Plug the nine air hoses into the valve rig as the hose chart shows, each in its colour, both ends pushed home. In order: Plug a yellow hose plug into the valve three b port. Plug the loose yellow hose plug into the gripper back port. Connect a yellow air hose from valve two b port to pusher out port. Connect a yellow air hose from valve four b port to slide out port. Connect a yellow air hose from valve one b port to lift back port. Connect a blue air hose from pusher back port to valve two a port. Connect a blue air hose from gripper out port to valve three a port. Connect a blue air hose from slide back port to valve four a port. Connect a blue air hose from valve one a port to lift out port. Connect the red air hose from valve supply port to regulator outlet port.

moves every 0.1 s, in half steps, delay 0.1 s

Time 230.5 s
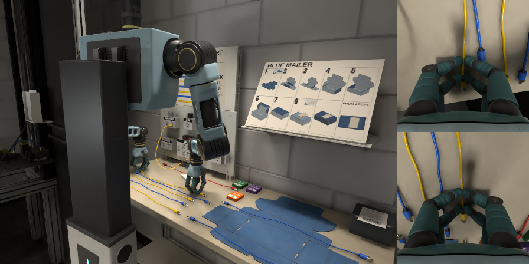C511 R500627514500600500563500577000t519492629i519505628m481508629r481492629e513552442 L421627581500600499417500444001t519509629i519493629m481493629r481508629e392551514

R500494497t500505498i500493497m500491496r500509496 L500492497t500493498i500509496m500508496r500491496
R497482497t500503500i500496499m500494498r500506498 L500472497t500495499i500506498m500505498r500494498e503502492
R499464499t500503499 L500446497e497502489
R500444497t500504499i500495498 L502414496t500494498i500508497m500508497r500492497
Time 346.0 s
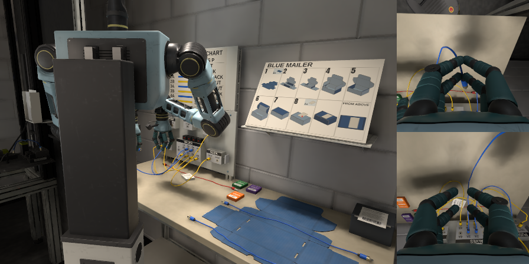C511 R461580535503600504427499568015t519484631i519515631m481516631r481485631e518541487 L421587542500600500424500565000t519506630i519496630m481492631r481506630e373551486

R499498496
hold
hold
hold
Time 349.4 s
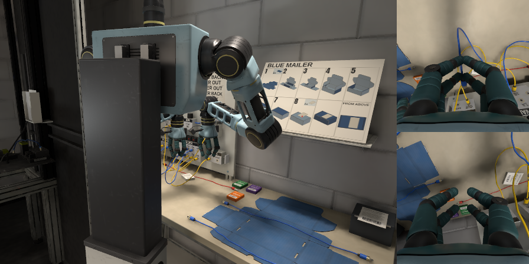C511 R513580509504600503450500586015t519484631i519515631m481516631r481485631e554541446 L478587527500600500446500584000t519506630i519496630m481492631r481506630e415551487

hold
R500502494500496500500 L471500525503496500500
R499506487500492500500 L438498551503492500500
R499508484499490501500 L407498577504488502500
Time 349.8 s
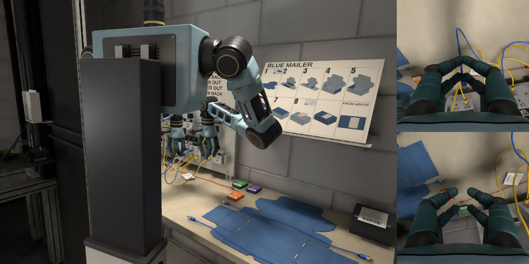C511 R514580508504600503449500586015t519484631i519515631m481516631r481485631e555541446 L475587529500600501445499584000t519506630i519496630m481492631r481506630e414551488

R498510483499490501500 L394498589506488500500
R498510483499488501500 L387498599507486502500e446486524
R499512482499486501500 L386498600507486502500e450484523
R501512480499486501500 L384498599508484503500e454482524
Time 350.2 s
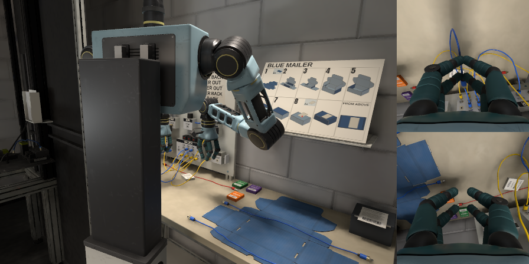C511 R513582506503600502443500582015t519484631i519515631m481516631r481485631e556541444 L457587545500600504439497579000t519506630i519496630m481492631r481506630e404549491

R503512480499486501500 L384498599508482503500e457478527
R502512479499488501500 L384496599510480504500e462476530
R501512480499486501500 L391490600511480506500
R501512480499486501500 L414468604515482507500
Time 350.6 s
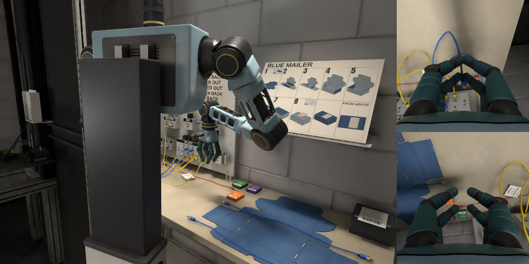C511 R513584502502600502436500577015t519484631i519515631m481516631r481485631e558541441 L436587564497600508430493571000t519506630i519496630m481492631r481506630e396546496

R502512482499486501500 L446442606520486506500
R502510482499488501500 L492414599522492506500
R503510483499490501500 L529400588522498506500
R500510483499490501500 L554410581520500506500
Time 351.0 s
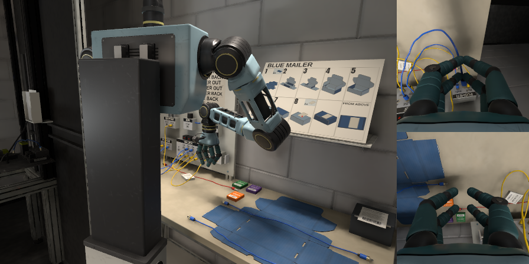C511 R513587500501600501430500571015t519484631i519515631m481516631r481485631e559540439 L428576582493598518426483565000t519506630i519496630m481492631r481506630e395540506

R502510484499490501500 L563432575514500503500
R502508484499490501500 L556460565510500502500
R500506486499490501500 L547480552
R500504489 L529494530
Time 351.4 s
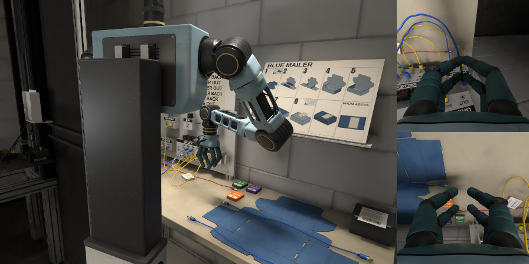C511 R514588497500600500426500567015t519484631i519515631m481516631r481485631e560540437 L438565596491596525426477563000t519506630i519496630m481492631r481506630e404533517

hold
hold
hold
L500498497
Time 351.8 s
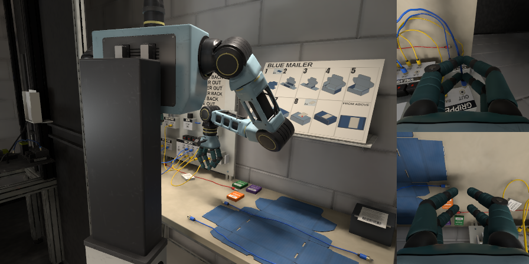C511 R514589496500600500424500565015t519484631i519515631m481516631r481485631e561540437 L440565599491596526426476563000t519506630i519496630m481492631r481506630e408531520

hold
hold
L503498497
R501500499 L503498497
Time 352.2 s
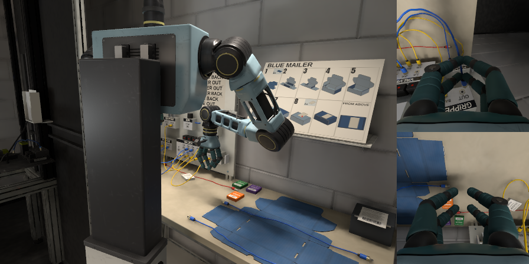C511 R514589497500600500424500565015t519484631i519515631m481516631r481485631e561540437 L440565599491596526426476563000t519506630i519496630m481492631r481506630e408531520

hold
hold
hold
R500498497
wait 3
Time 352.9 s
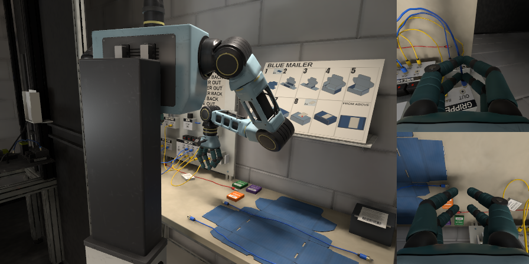C511 R514589497500600500424500565015t519484631i519515631m481516631r481485631e561540437 L441565599491596526426476563000t519506630i519496630m481492631r481506630e408531520

hold
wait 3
L501498504504522502500
L503498511506538503500
L507500516506536503500
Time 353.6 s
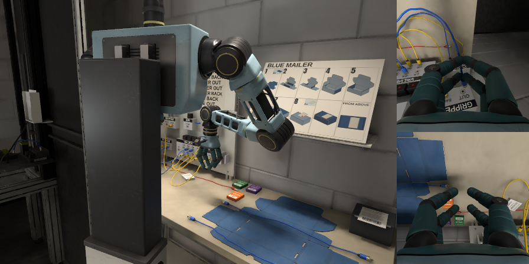C511 R514589497500600500424500565015t519484631i519515631m481516631r481485631e561540437 L441565599492596527428475565000t519506630i519496630m481492631r481506630e408531520

L509500516
L512500516
L514502515
L511504512
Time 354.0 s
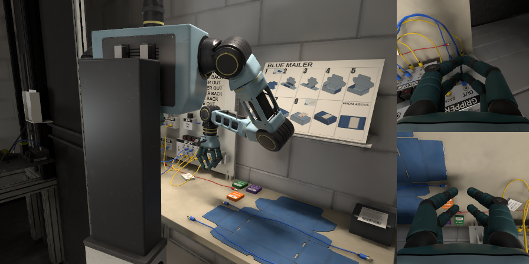C511 R514589497500600500424500565015t519484631i519515631m481516631r481485631e561540437 L442565603495595530440473575000t519506630i519496630m481492631r481506630e407529521

L508506509
L506504506
L504500504
L504498502
